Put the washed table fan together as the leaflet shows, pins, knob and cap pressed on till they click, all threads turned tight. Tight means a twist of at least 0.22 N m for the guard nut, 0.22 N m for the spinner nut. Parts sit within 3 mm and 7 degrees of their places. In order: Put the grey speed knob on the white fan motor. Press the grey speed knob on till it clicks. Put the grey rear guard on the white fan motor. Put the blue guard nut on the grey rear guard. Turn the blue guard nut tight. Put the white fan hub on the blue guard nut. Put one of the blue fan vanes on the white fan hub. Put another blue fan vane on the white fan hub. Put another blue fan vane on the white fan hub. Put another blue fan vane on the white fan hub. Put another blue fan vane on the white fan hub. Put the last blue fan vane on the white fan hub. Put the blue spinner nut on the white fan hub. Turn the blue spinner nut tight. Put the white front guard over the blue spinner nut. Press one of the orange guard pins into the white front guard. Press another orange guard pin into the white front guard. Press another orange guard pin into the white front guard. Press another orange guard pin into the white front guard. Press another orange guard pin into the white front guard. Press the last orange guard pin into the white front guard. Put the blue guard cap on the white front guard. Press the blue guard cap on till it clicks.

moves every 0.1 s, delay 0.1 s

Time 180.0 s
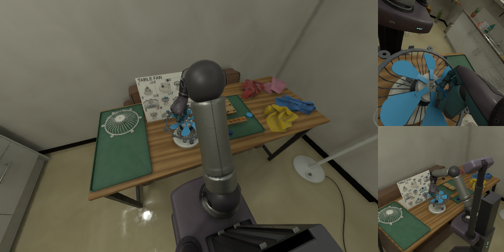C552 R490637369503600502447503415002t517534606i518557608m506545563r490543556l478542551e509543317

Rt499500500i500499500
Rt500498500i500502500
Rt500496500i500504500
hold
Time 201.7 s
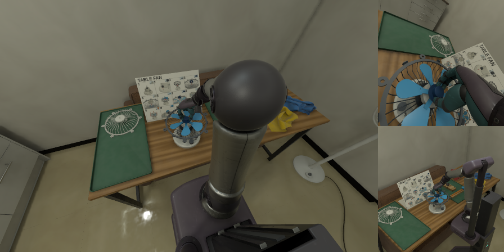C552 R496629366500600500414500551022t513525625i524563625m507562625r490540560l479540555e522528280

R500501498500538500500
R500501498500534500500t505522493m499491496l500501498
R500501498500531500500
R500501498500527500500r499501499l500501498
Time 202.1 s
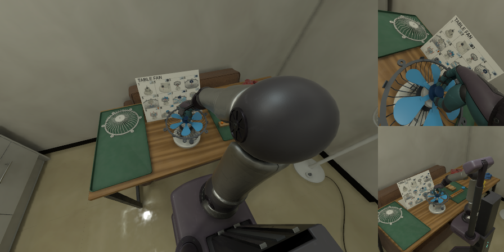C552 R496629366500600500443500582022t513526624i524563625m507563625r490541558l479541553e526528274

R499501499500524500500
R499501499500523500500
R499501499500523500500t505521494r500501499
R499501499500524500500
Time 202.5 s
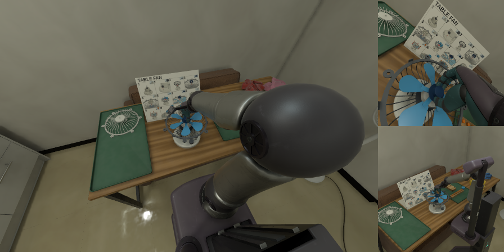C552 R496629366500600500471500596022t514526624i524564625m506563625r490541557l478542551e528528271

R499501499500527500500
R499501499500530500500
R499501499500532500500
R499501500500534500500
